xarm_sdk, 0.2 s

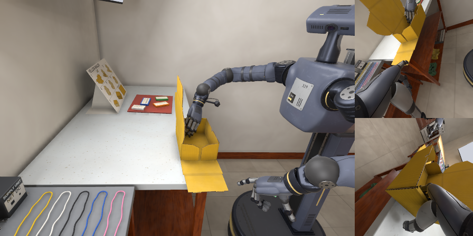R 570 -102 823, 44 -7 -90, 0 100 -8, 71, tips 15 3 124, 21 88 126, 4 90 125, -13 91 122, -27 93 108. L 375 375 825, -2 3 -100, -71 71 3, 96, tips 17 31 114, 26 -141 100, 5 -35 100, -9 -35 99, -20 -35 100. Base. Camera 685 814 1326, -5 -90 -43, -100 4 4
right.set_servo_cartesian([570.0, -101.6, 823.5, -174.8, 25.8, -177.8])
right.set_gripper_position(627)
right.move_thumb(15.0, 3.2, 124.3)
right.move_index(21.1, 88.0, 125.5)
right.move_middle(4.0, 90.2, 124.9)
right.move_ring(-12.6, 91.2, 121.8)
right.move_little(-27.5, 92.9, 107.9)
left.set_servo_cartesian([375.3, 375.1, 824.7, 178.0, 0.5, -135.0])
left.set_gripper_position(850)
left.move_thumb(17.3, 31.3, 113.9)
left.move_index(26.2, -140.8, 99.7)
left.move_middle(5.3, -35.5, 99.9)
left.move_ring(-9.3, -34.6, 99.0)
left.move_little(-20.0, -35.2, 99.5)
base.move(0.0, 0.0, 0.0)

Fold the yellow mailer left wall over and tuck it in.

right.set_servo_cartesian([569.9, -108.6, 810.1, -171.9, 25.1, -176.8])
right.set_gripper_position(497)
right.move_thumb(15.0, 2.9, 124.4)
right.move_index(24.1, 76.7, 126.3)
right.move_middle(4.0, 90.4, 125.0)
right.move_ring(-12.5, 90.9, 121.7)
right.move_little(-28.0, 92.9, 107.5)
left.set_servo_cartesian([377.1, 374.4, 818.4, 178.2, 0.5, -135.0])
left.move_thumb(17.5, 30.5, 114.5)
left.move_index(26.5, -143.3, 97.0)
left.move_middle(5.2, -28.0, 86.9)
left.move_ring(-8.4, -26.1, 86.5)
left.move_little(-17.0, -30.4, 93.5)
